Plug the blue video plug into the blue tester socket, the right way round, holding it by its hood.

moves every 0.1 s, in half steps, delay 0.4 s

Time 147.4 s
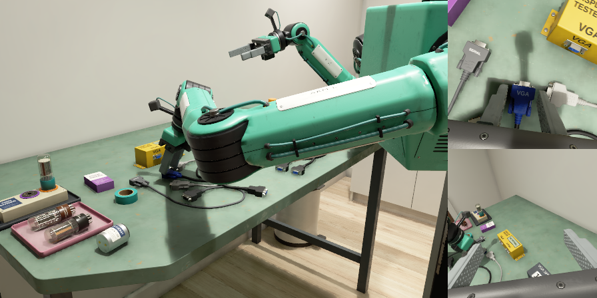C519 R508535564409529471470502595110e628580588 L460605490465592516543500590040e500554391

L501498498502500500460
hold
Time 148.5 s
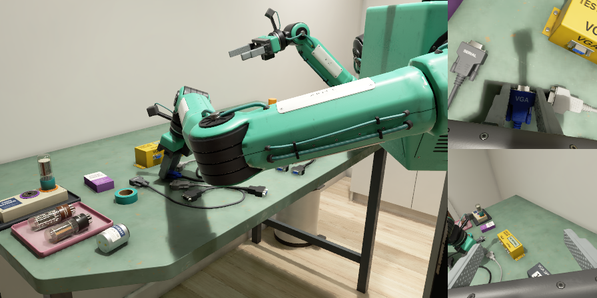C519 R508535564409529471470502595110e628580588 L459606490465592517543500590033e500553391

L499496539500528500500
L495502540502526500500
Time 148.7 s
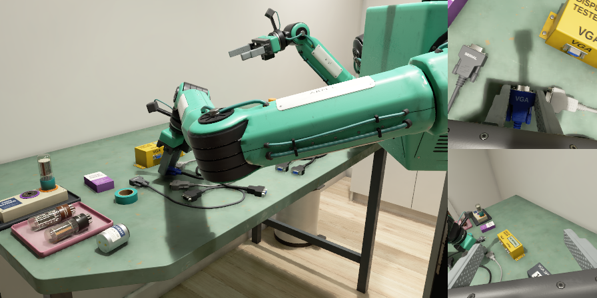C519 R508535564409529471470502595110e628580588 L459603492465592518545500589033e500552393

L491504533502518500500
L491504521500508500500
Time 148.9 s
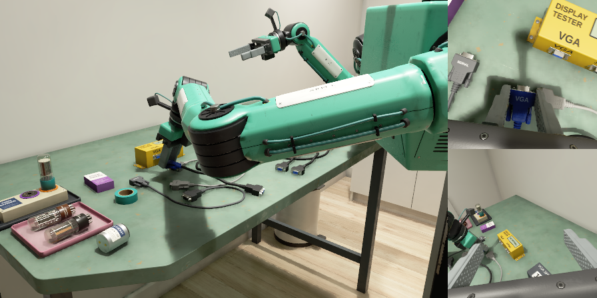C519 R508535564409529471470502595110e628580588 L459601496467592521553500585033e500551396

L494502510
L499498502
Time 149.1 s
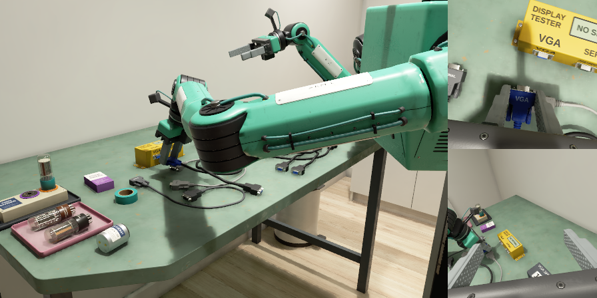C519 R508535564409529471470502595110e628580588 L459601501469592524562500579033e500551399

hold
hold
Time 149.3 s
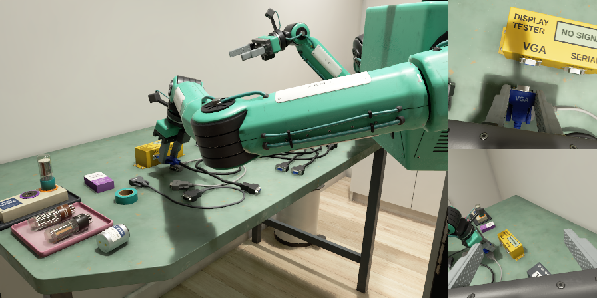C519 R508535564409529471470502595110e628580588 L457602504471592526566500575033e501550402

hold
L497498503
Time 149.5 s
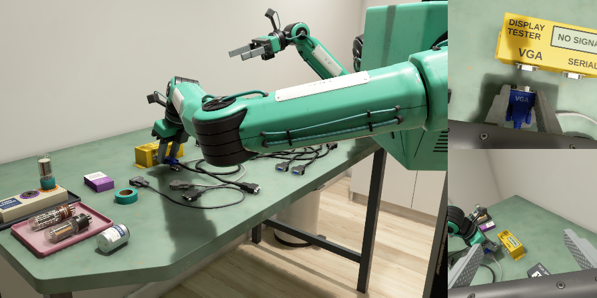C519 R508535564409529471470502595110e628580588 L457602505471592526566500575033e501550403

L491498506
L490498509
L491498506
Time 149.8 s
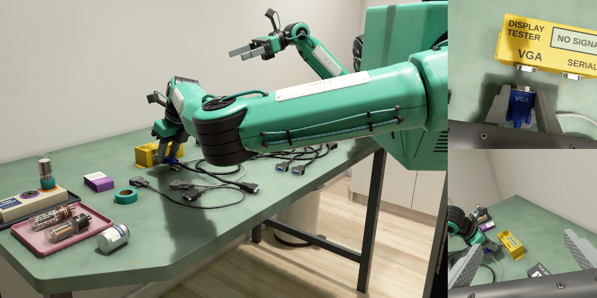C519 R508535564409529471470502595110e628580588 L457602505471592526566500575033e501550403

L493496506
L495496505
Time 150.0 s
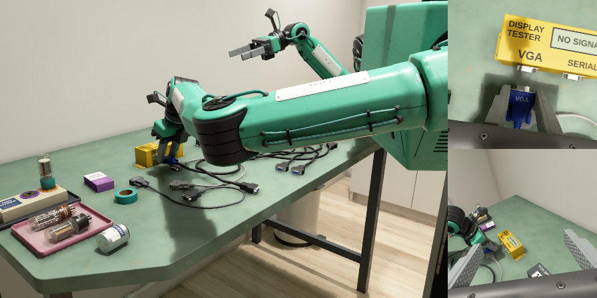C519 R508535564409529471470502595110e628580588 L456602506471592526566500575033e501550404

L497496503
L497498503
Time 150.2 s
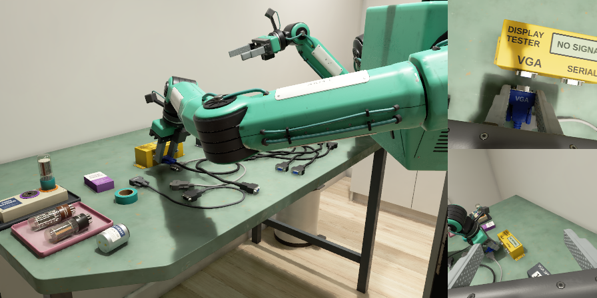C519 R508535564409529471470502595110e628580588 L455602507471592526566500575033e501550406

L495498503
L493498506
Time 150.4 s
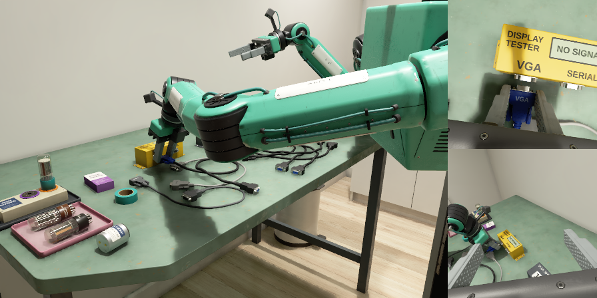C519 R508535564409529471470502595110e628580588 L454602508471592526566500575033e501550407

L491498506
L490498509
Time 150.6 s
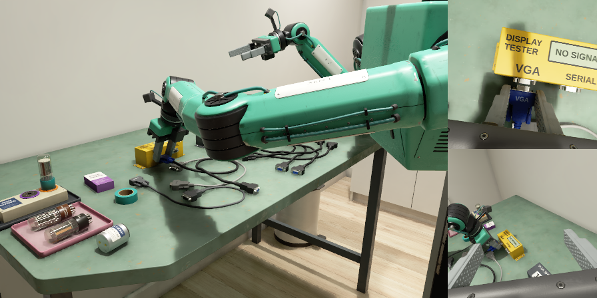C519 R508535564409529471470502595110e628580588 L453602508471592526566500575033e501549407

L488498509
L486498512
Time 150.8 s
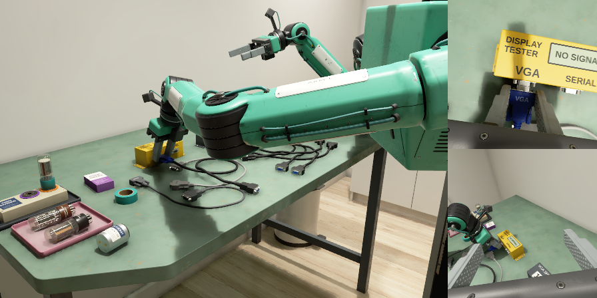C519 R508535564409529471470502595110e627580588 L453602509471592526566500575033e502549408

L488498511
L488498509
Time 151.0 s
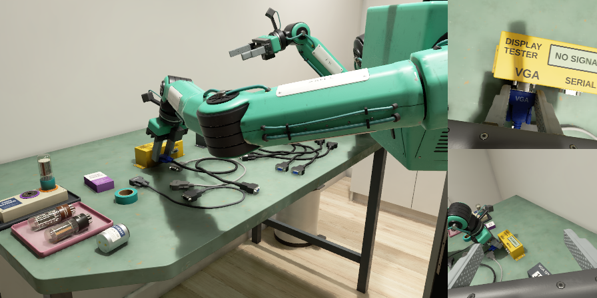C519 R508535564409529471470501595110e627580588 L452602509472593525566500575033e502549410

hold
L490498509
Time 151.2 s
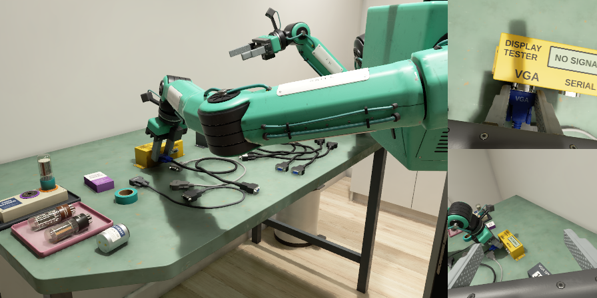C519 R508535564409529471470501595110e627580588 L452602509472593525566500575033e502549411

L493498506
L498498500
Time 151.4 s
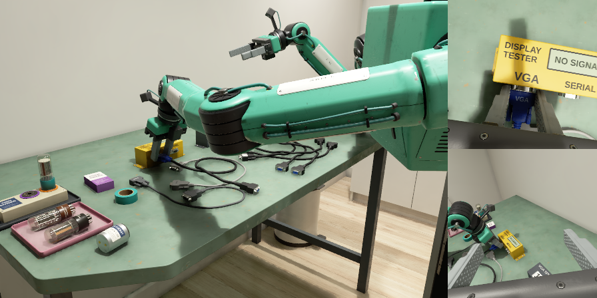C519 R508535563409529471470501595110e627580588 L452602509473593524566500575033e502549411

L503498497
L505498495
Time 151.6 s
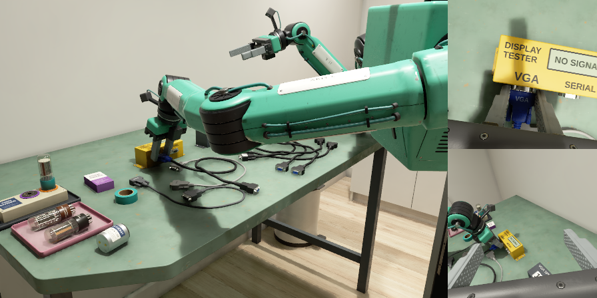C519 R508535564409529471470501595110e627580588 L452602509473593524566500575033e502549411

L507498494
hold
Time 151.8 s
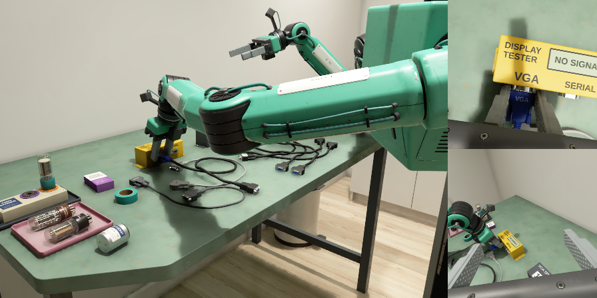C519 R508535564409529471470502595110e627580588 L452602509472593525566500575033e502549410

hold
hold
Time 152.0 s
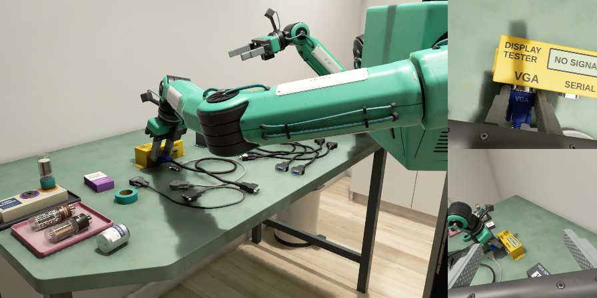C519 R508536564409529471470502595110e627580588 L452602509471592526566500575033e502549409

L505498495
L501498498500500498518
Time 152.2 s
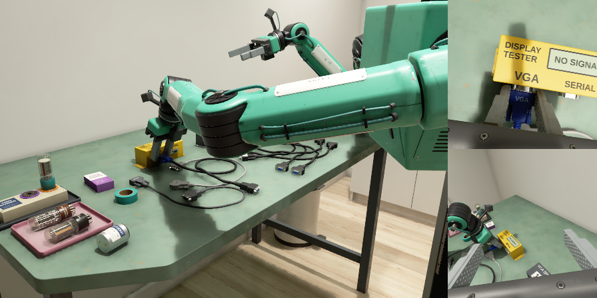C519 R508536564409529471470502595110e627580588 L452602509470592526566500575033e501549408

hold
hold
hold
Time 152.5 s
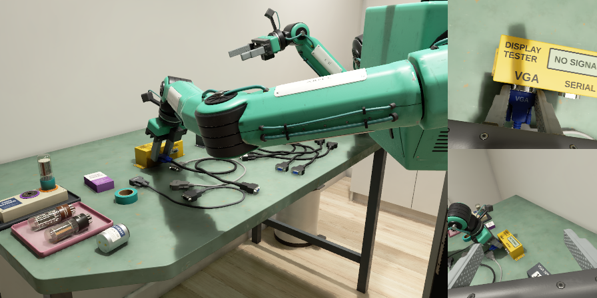C519 R508535564409529471470502595110e628580588 L452602509470592527566500575033e502549408

L502496500
L507482494
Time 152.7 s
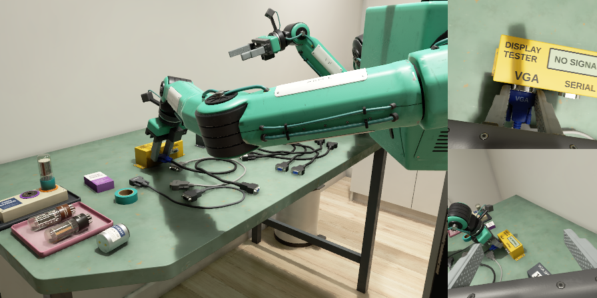C519 R508535564409529471470502595110e628580588 L452602509471592527566499575043e502549408

L514464488
L522446480e490484478
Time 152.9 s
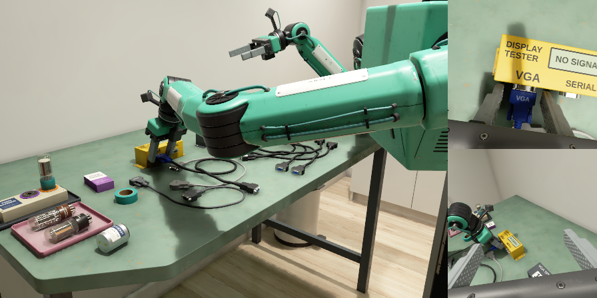C519 R508535564409529471470502595110e628580588 L452602509471592526566499575051e502549409

L528432473500500500505e489480470
L535426467
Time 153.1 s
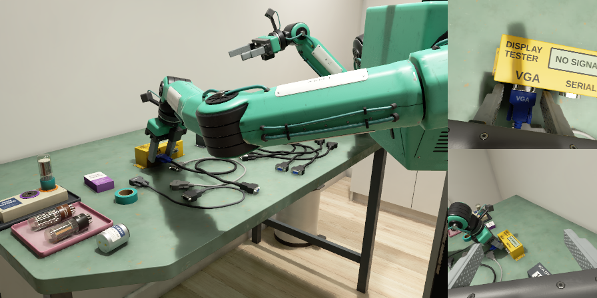C519 R508535564409529471470502595110e628580588 L452602509471592526566499575051e501548408

L539426464
L534440469
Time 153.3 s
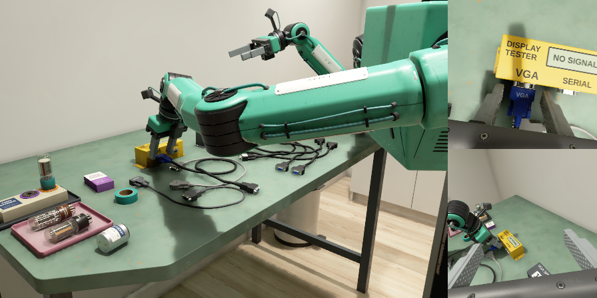C519 R508535564409529471470502595110e627580588 L454597508471592526566499575051e500547405

L527456475
L515476486498500500500
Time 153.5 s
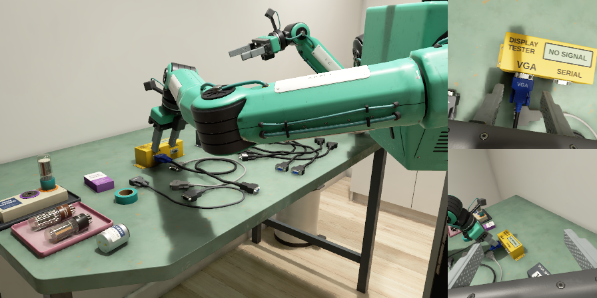C519 R508535564409529471470502595110e628580588 L457589505471592526566499575056e499544401

hold
hold
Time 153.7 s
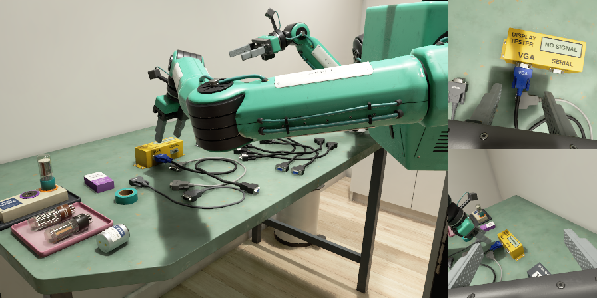C519 R508535564409529471470502595110e628580588 L461582501471592527566500575056e498541397

hold
hold
